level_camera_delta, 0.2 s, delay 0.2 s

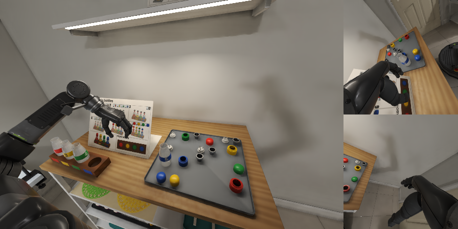R 374 101 112, 0 100 0, 64 0 77, 96, tips 15 -12 123, 21 106 124, 4 106 125, -13 107 122, -28 104 102. L -253 323 426, -1 100 0, -100 -1 0, 52, tips 15 -13 124, 24 -80 125, 7 -80 125, -10 -40 66, -21 -39 59. Base. Camera 509, -4 49 87, 100 7 0

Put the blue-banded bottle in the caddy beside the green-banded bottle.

R500500501500500500500t500500500 L605497494500532499499t500500500i500500500m500500500r500500500l500500500 B500500500
